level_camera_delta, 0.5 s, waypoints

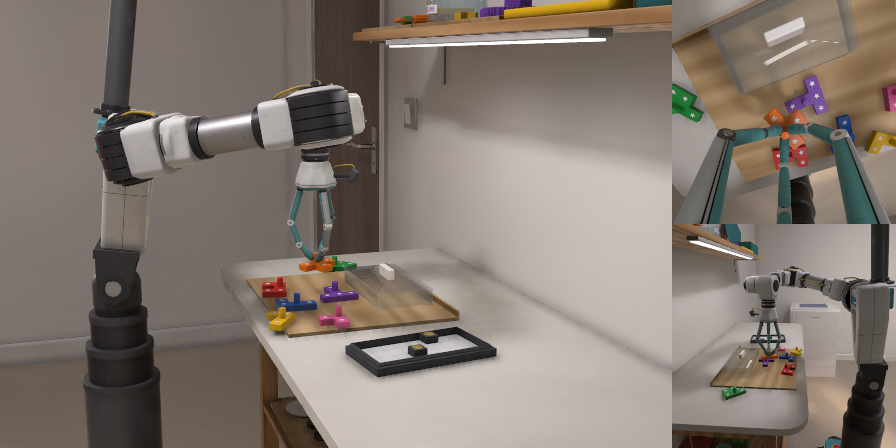R -43 416 1761, 0 100 1, -56 1 -83, 7, tips 0 -9 199, 10 6 199, -9 6 199. Camera 506, 0 19 98, 100 1 0

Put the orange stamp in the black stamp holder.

R587500330499424499493t500513495i484490493m517490492
